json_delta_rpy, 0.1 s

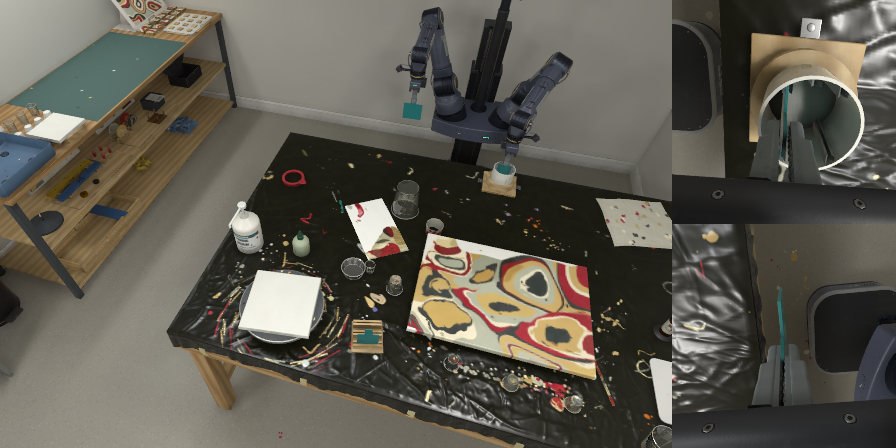R 355 -328 267, 0 0 -100, -100 1 0, 2. L 520 135 121, 0 0 -100, 100 -3 0, 7. Base. Camera 2256 -183 1441, -65 -18 -74, -26 96 -1

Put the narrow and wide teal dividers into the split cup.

{"right": {"grip": 0.00}, "left": {"position": {"x": 0.4, "y": 0.3, "z": -0.5}, "grip": 0.14}}
